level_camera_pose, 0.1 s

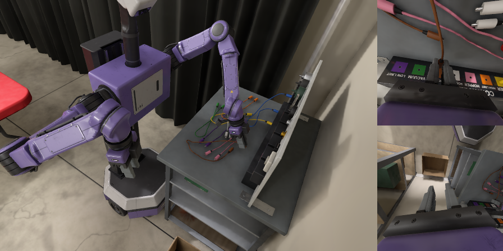R -121 601 384, 15 99 -3, 20 0 98, 27. L 327 818 687, 39 89 -25, 53 0 85, 12. Base. Camera 1674, 6 72 69, 100 -8 0
R470650346515599497520500598027 L582705422539589475553500585012 B500500500

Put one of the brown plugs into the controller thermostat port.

L583705421540588475553500585000
